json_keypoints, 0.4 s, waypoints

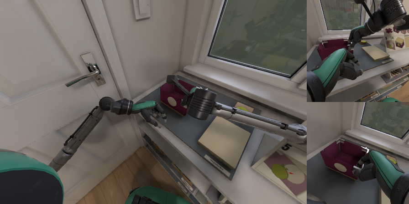R 524 2 109, 28 33 -90, 89 -45 11, 1, tips 17 35 124, 17 58 125, 7 45 63, -10 43 56, -22 42 51. L 404 81 92, -22 -67 -71, -80 54 -26, 5, tips 15 -32 125, 15 -61 125, 6 -44 74, -10 -40 66, -22 -39 60. Base. Camera 177 26 457, 65 24 -72, 28 -96 -6
{"right": {"points": [490.1, -36.9, 216.7, 514.8, 7.1, 107.4, 533.2, -2.2, 109.7], "thumb": [17.3, 35.5, 124.1], "index": [16.6, 57.7, 125.3], "middle": [6.6, 44.7, 63.1], "ring": [-10.1, 43.4, 55.7], "little": [-21.9, 42.0, 51.2]}, "left": {"points": [430.9, 161.4, 177.2, 394.2, 88.0, 88.7, 414.3, 74.4, 95.3], "thumb": [15.1, -32.5, 124.5], "index": [15.5, -61.3, 125.3], "middle": [6.4, -43.8, 74.2], "ring": [-10.0, -39.8, 66.0], "little": [-21.5, -38.6, 59.8]}, "base": [0.0, 0.0, 0.000]}

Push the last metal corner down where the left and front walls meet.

{"right": {"points": [490.2, -36.9, 216.7, 509.4, 9.9, 106.6, 538.7, -4.9, 110.4], "thumb": [15.3, 27.5, 124.1], "index": [15.5, 65.8, 124.9], "middle": [6.6, 44.6, 68.5], "ring": [-10.0, 41.9, 62.5], "little": [-20.7, 39.5, 56.7]}, "left": {"points": [430.9, 161.5, 177.4, 394.2, 88.2, 88.9, 414.3, 74.6, 95.4], "thumb": [15.7, -32.7, 124.5], "index": [15.4, -61.2, 125.3], "middle": [6.3, -43.9, 74.3], "little": [-21.1, -39.1, 59.4]}, "base": [-0.1, 0.0, 0.000]}
